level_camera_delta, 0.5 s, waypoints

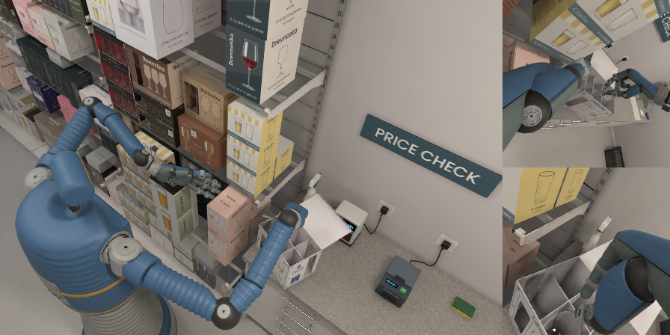R 248 1449 1001, -3 100 3, 47 -2 88, 2, tips 27 54 197, 30 93 198, 11 70 118, -19 65 105. L -188 1329 1074, 50 16 -85, -74 -43 -52, 46, tips 92 -165 118, 47 -229 154, 8 -245 163, -30 -226 162. Camera 1735, 4 72 69, 100 -6 0

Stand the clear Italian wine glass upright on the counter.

R495516498496497497504t499498501i499505501m500500502r500500502 L500500500500500500501t500500501r499496494
